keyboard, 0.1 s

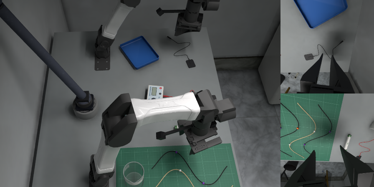R 154 1000 470, 7 99 8, -37 -5 93, 75. L 156 1012 1012, -7 100 2, 15 -1 99, 26. Camera 1121, 0 83 56, 100 0 0

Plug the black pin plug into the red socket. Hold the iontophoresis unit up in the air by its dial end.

R> a8 f1 w18 i2 q5 l2 L> a2 f3 w6 e3 j1
